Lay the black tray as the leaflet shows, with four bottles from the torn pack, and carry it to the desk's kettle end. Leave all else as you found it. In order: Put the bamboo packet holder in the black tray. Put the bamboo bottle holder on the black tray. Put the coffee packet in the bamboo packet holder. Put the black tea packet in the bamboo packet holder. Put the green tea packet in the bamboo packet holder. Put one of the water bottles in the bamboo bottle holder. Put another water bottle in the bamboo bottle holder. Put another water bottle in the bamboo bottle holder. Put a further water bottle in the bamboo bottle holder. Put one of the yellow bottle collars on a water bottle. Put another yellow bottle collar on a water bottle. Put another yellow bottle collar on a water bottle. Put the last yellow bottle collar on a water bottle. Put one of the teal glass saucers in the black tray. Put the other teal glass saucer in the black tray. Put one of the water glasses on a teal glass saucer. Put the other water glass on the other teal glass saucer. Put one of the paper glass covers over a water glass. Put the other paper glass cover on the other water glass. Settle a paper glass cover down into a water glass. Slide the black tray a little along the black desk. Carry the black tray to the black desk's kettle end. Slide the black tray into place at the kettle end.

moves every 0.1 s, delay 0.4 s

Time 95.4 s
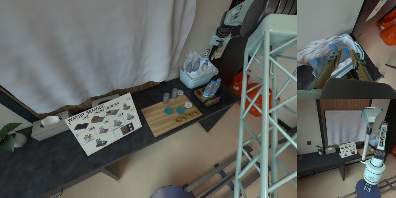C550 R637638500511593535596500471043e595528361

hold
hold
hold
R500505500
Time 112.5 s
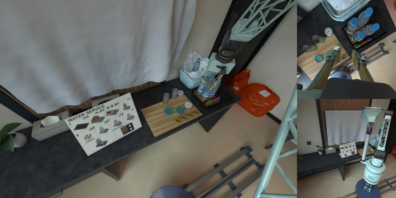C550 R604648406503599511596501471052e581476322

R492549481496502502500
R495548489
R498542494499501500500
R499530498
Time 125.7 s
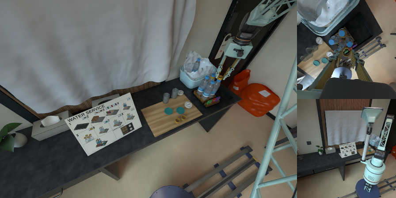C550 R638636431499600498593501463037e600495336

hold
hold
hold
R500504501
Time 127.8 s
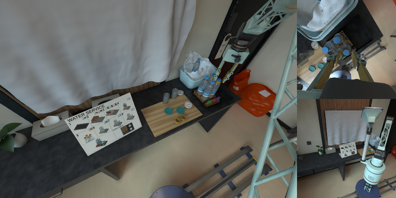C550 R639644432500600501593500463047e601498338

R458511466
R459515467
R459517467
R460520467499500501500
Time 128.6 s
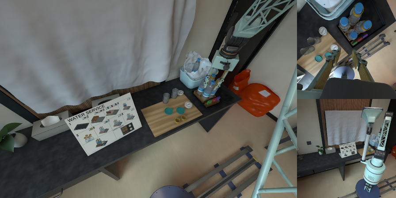C550 R609647407501600501593499462052e584480326

R465531471
R466533473
R467533473
R467533472
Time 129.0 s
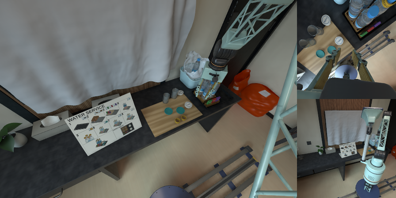C550 R593659394501600501593499462052e577478327

R467533473
R472533477
R479533482
R488526490
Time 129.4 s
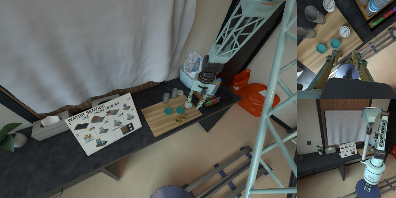C550 R579673382501600501593499462052e570482332

R495517496
R500508499
R500504500
R500501500
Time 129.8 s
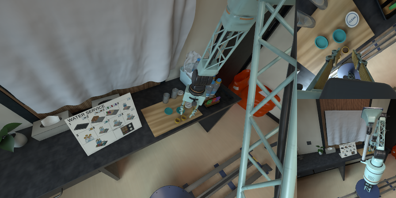C550 R570686375501600500593499462052e566489339

hold
hold
R500507500
R499514500
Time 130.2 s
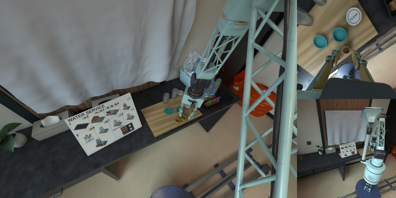C550 R570688375500600500593500462052e566491341

R499517501
R499514500
R499509500
hold
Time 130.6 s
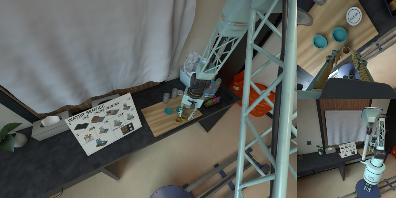C550 R570691375500600500593500462052e566493343

hold
R500500500500500500485
hold
R500500500
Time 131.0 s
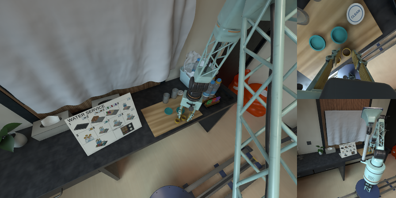C550 R569695375500600500593500462052e566496346

hold
hold
hold
hold
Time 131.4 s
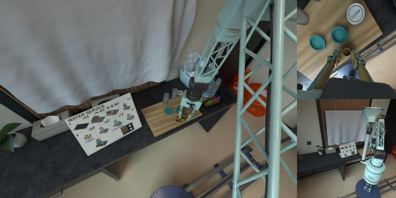C550 R569695375500600500593500462038e566497346

R500493500
R501485500
R502471503
R505461507
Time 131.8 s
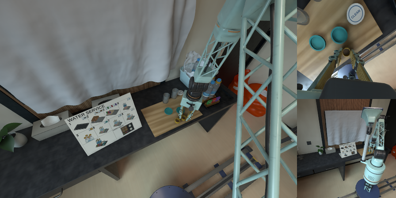C550 R569695375500600500593500462037e566496346

R512455516
R520457525
R526464534
R529470538
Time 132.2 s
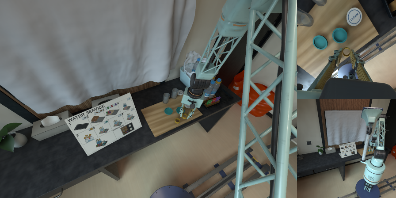C550 R570684376500600500593500462037e566488338

R531474542
R531474542
R531474542
R531474541
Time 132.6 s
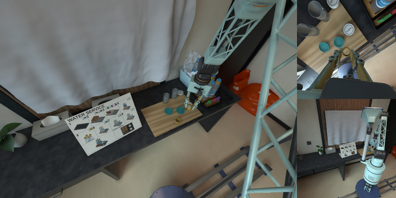C550 R580668389500600500593500462037e571481331

R531475541
R532474541
R532475542
R532475542
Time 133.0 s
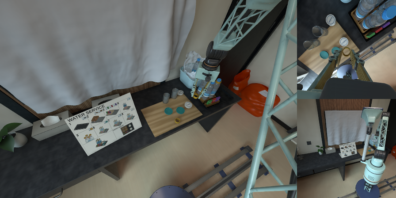C550 R592657406499600499593500462037e577483332

R531475542
R530476541
R529482539
R526490534
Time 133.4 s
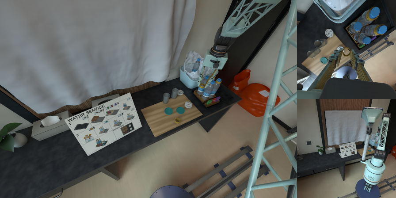C550 R606646423499600499593500462037e583488335

R516503522
R506511509
R501510502
R500505501
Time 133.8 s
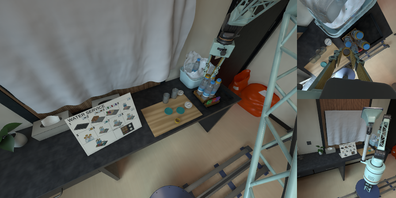C550 R617637439499600498593500462037e588496341

R500501501
hold
hold
hold
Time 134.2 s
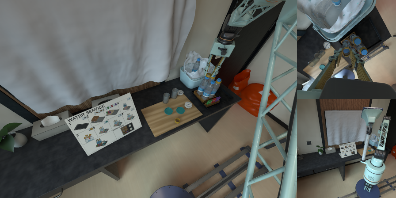C550 R619640441500600499593500462037e590498343

R499504500
R498509500
R499517500
R500521500
R500518500
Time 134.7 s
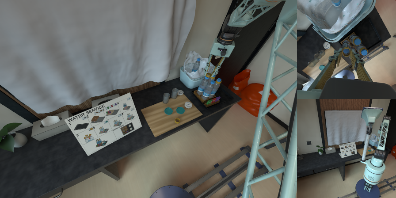C550 R619641441500600500593500462037e589498343

R499511500500500500510
R500504500
hold
R500500500
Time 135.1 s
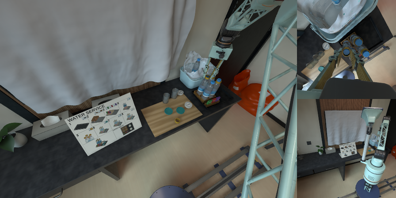C550 R619648441500600500593500462037e590502345

hold
hold
hold
R500493500
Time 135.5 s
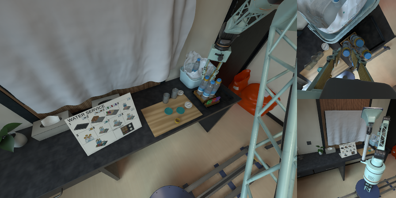C550 R619650441500600500593500462047e590502346

R499486499
R494475493
R487472485500500500505
R477485473
R469505464
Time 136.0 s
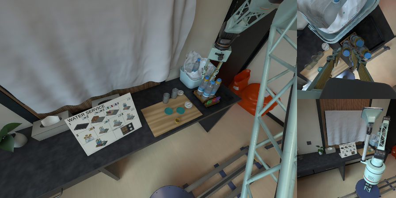C550 R618647441500600500593500462047e590501345

R465519460
R465520459
R466521460
R466521460
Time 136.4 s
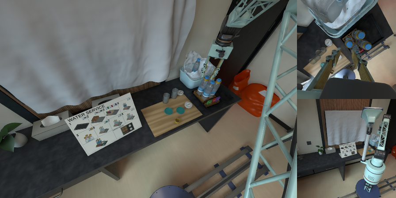C550 R610642431500600501593500462053e584490337

R466521460
R465521460
R466521461
R466520460
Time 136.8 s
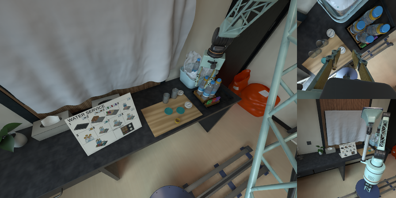C550 R595650414501600501593500462053e577483331

R466521460
R465521460
R465521460
R466521460
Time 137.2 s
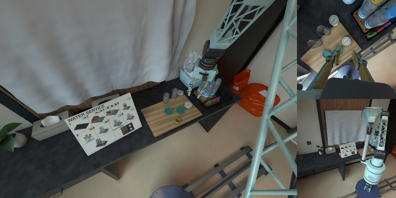C550 R581659397501600501593499462053e570479328

R468524462
R470528465
R478536474
R487539484
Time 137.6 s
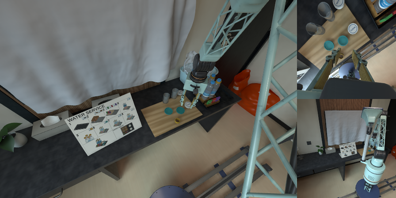C550 R566668380501600501593499462053e561478328

R495532494
R498520498
R500509500500500501500
R500504500
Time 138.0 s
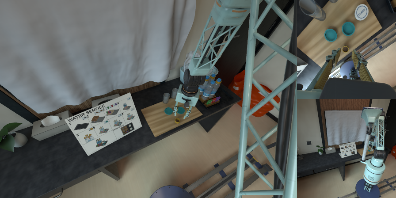C550 R557683369501600501593499462053e555485336

hold
R500500500
hold
hold
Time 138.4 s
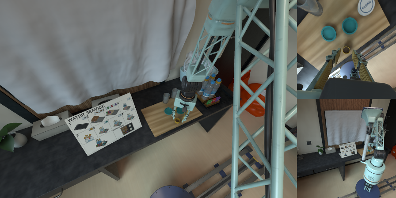C550 R556688368500600500593500462053e556489340

R500506500
R499513500
R499518501
R499516500
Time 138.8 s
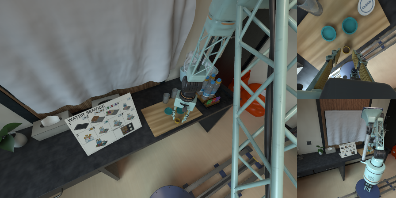C550 R556688368500600500593500462053e556489340

R500509500
hold
R500500500
R500500500500500500484
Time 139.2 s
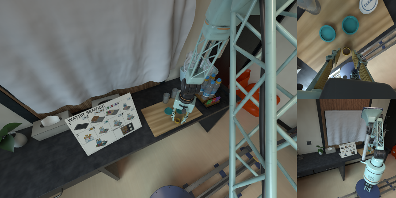C550 R556694368500600500593500462053e556494345

hold
hold
hold
hold
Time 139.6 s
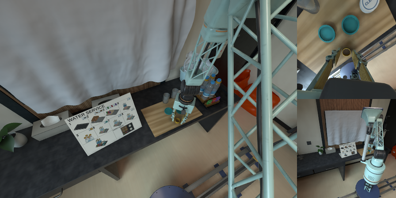C550 R556695368500600500593500462053e556495345

hold
hold
hold
R500494500
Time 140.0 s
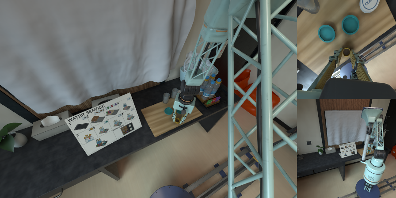C550 R556695368500600500593500462036e556495345

R500486500
R503474502
R508465507
R518461515
R526464523
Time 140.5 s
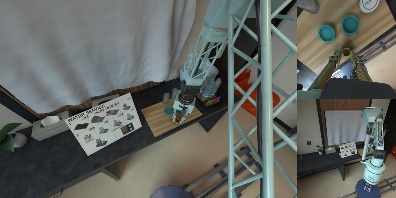C550 R556694368500600500593500462036e556493343

R533470529
R537473530
R539475532
R538475531
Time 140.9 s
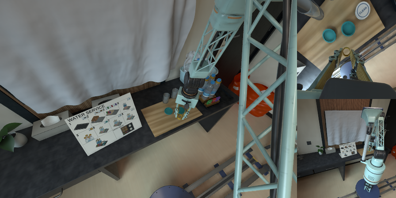C550 R561679373500600500593500462036e560482333

R538476532
R538476531
R538476532
R538475532
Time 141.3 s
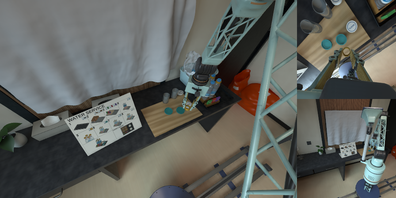C550 R576668385499600499593501462036e570479329

R538475531
R538476531
R538476531
R537477532
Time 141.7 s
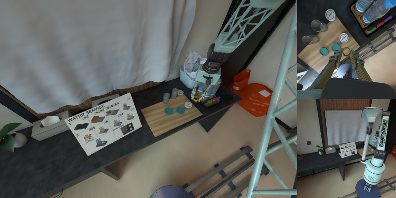C550 R592657398499600499593501462036e578480328

R538476532
R537477531
R534484528
R529492525
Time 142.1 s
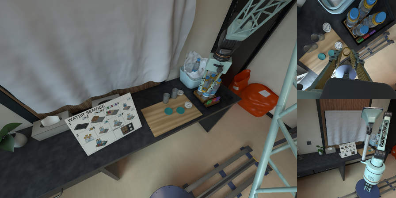C550 R607646411499600499593501462036e585482329

R518504516
R508511506
R501510501
hold
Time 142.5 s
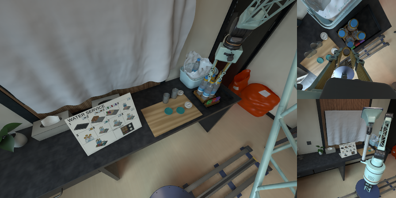C550 R622637424499600499593501463036e592488333

R499501500
hold
hold
hold
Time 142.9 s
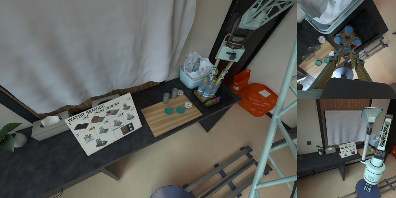C550 R625640426499600499593500462036e593490334

R500504500
R499509501
R499516501
R500520500
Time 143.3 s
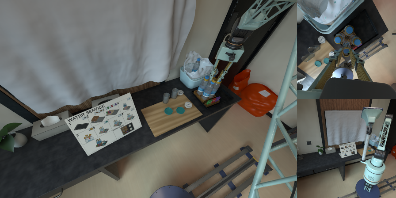C550 R625640426500600500593500462036e593490334

R500518500
R500511500501500500511
hold
R500501499
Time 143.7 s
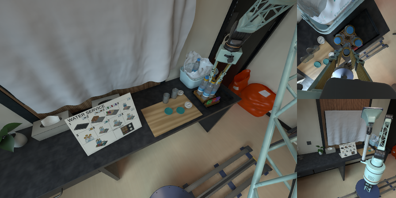C550 R625646427500600499593500462036e593493337

hold
hold
hold
R500494500
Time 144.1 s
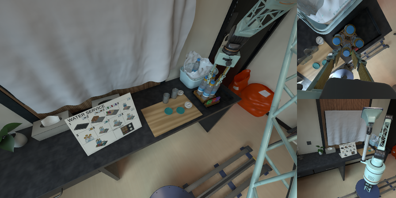C550 R625649427500600500593500462048e594494337

R499489499
R493485492
R485489483499500500534
R477503473
R473520469
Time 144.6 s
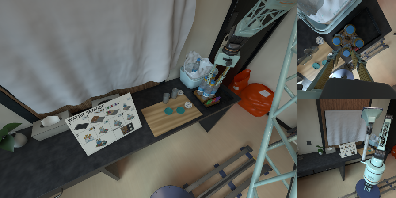C550 R625648426500600500593500462048e593493336

R471530467
R470530467
R468530469
R466530473
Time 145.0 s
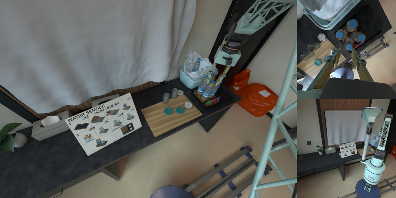C550 R618647418500600500593500462052e589486332

R463530478
R461530481
R459530485
R457530489
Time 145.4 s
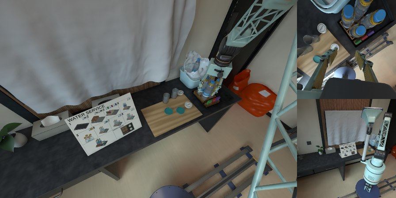C550 R605660405500600501593500462082e583485332

R456530492500500501500
R457529493
R461527494
R466525495
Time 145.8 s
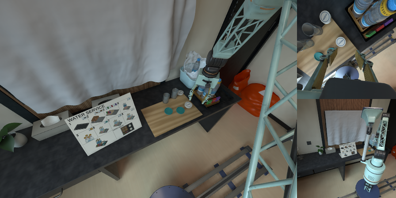C550 R588673397501600500593499462082e574488338

R479520497
R490514498
R498508500
R500503500
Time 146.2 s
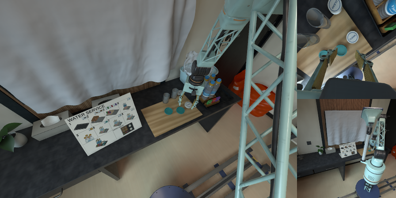C550 R571685394501600500593499462082e564495344

hold
hold
hold
R500506500
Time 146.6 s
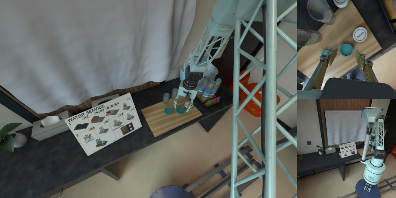C550 R567690394500600500593500462082e563497347

R499511500
R499514500
R499512500
R500507501
